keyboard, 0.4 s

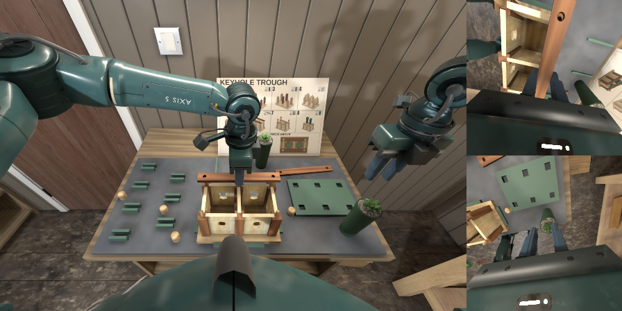R 326 325 267, 0 100 -1, 100 0 0, 28. L 15 384 309, 0 100 0, -1 0 100, 25. Base. Head 0 45. Camera 555, 0 71 71, 100 0 0

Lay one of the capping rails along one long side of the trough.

L> f2 e1 x25
